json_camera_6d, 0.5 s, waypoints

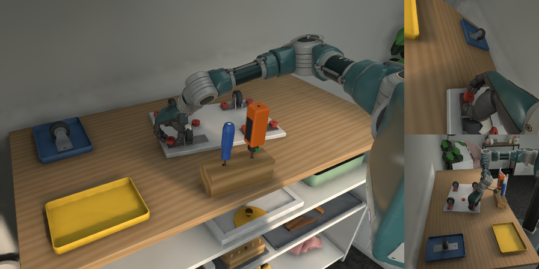R -97 12 943, 5 72 69, -95 -18 25, 31, tips 17 24 124, 24 70 124, 6 69 125, -9 40 63, -21 39 57. Base. Camera 557, 3 -84 -54
{"arm": {"position": [-0.097, 0.012, 0.943], "rotation": [-0.300, 0.670, -0.679, -0.953, -0.175, 0.247], "gripper": 0.031, "thumb": [0.017, 0.024, 0.124], "index": [0.024, 0.070, 0.124], "middle": [0.006, 0.069, 0.125], "ring": [-0.009, 0.040, 0.063], "little": [-0.021, 0.039, 0.057]}, "base": [0.000, 0.000, 0.000]}

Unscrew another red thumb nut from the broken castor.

{"arm": {"position": [-0.100, 0.012, 0.943], "rotation": [-0.973, 0.230, -0.002, -0.128, -0.532, 0.837], "gripper": 0.032, "thumb": [0.015, 0.024, 0.124], "index": [0.024, 0.069, 0.125], "middle": [0.006, 0.069, 0.125], "ring": [-0.009, 0.040, 0.065], "little": [-0.021, 0.039, 0.059]}, "base": [0.000, 0.000, 0.000]}
